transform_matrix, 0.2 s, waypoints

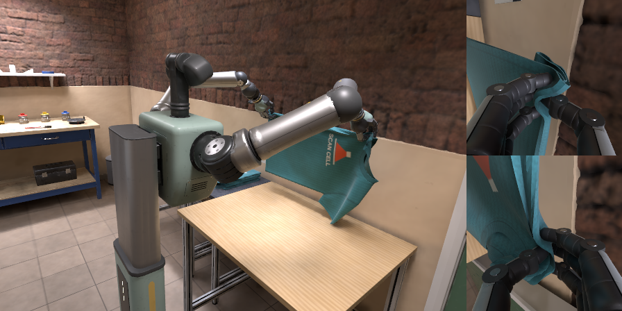R 792 -275 483, 79 1 -61, 61 1 79, 0, tips 0 -4 141, 23 4 144, 0 14 148, -23 4 144. L 784 295 488, 80 2 -60, 60 2 80, 0, tips 0 3 141, 23 0 143, 0 -14 148, -23 -3 144. Base. Camera -379 -862 737, 58 76 -30, 80 -60 4
right matrix: -0.018 0.609 0.793 0.792 1.000 0.013 0.012 -0.275 -0.003 0.793 -0.609 0.483; gripper: 0.000; thumb: 0.000 -0.004 0.141; index: 0.023 0.004 0.144; middle: 0.000 0.014 0.148; ring: -0.023 0.004 0.144
left matrix: -0.028 0.604 0.796 0.784 1.000 0.019 0.021 0.295 -0.003 0.797 -0.604 0.488; gripper: 0.000; thumb: 0.000 0.003 0.141; index: 0.023 0.000 0.143; middle: 0.000 -0.014 0.148; ring: -0.023 -0.003 0.144
base: 0.000 0.000 0.000

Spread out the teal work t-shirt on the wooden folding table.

right matrix: -0.009 0.658 0.753 0.764 1.000 0.009 0.005 -0.277 -0.003 0.753 -0.658 0.465; thumb: 0.000 0.014 0.129; index: 0.023 -0.004 0.140; middle: 0.000 -0.005 0.139; ring: -0.023 -0.003 0.140
left matrix: -0.028 0.653 0.757 0.755 1.000 0.020 0.020 0.295 -0.003 0.757 -0.653 0.469; thumb: 0.000 -0.015 0.130; index: 0.023 0.005 0.140; middle: 0.000 0.006 0.139; ring: -0.023 0.006 0.140
